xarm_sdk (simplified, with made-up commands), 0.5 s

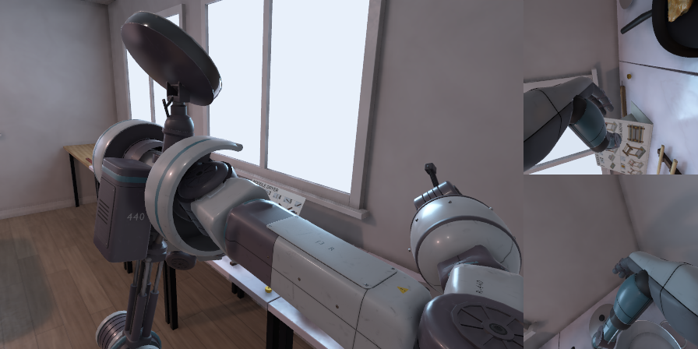R 616 -439 1238, 59 58 -56, 70 -71 0, 119, tips 22 -21 148, 30 137 149, 6 137 151. L 612 135 988, 27 81 -52, -95 32 0, 54, tips 21 -21 153, 30 -95 155, 5 -95 154. Base. Camera -313 -743 1577, 63 73 -26, 76 -64 3
right.set_servo_cartesian([616.1, -438.6, 1238.3, 179.9, -55.7, 44.5])
right.set_gripper_position(850)
right.move_thumb(21.7, -21.1, 147.8)
right.move_index(30.0, 136.5, 149.3)
right.move_middle(5.9, 137.2, 150.7)
left.set_servo_cartesian([611.5, 134.5, 988.3, -179.8, 59.0, -108.5])
left.set_gripper_position(384)
left.move_thumb(21.0, -20.9, 152.8)
left.move_index(29.5, -94.9, 154.7)
left.move_middle(5.5, -95.3, 154.0)
base.move(0.0, 0.0, 0.0)

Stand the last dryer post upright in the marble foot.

right.set_servo_cartesian([616.1, -438.9, 1238.0, 179.9, -55.7, 44.5])
right.set_gripper_position(846)
right.move_thumb(21.5, -21.4, 147.9)
right.move_index(29.9, 137.3, 149.2)
left.set_servo_cartesian([676.0, 150.8, 987.1, -178.8, 50.9, -100.4])
left.set_gripper_position(388)
left.move_thumb(21.2, -21.0, 152.7)
left.move_index(29.5, -94.5, 154.3)
left.move_middle(5.5, -95.7, 154.0)
base.move(0.0, -0.2, 0.0)
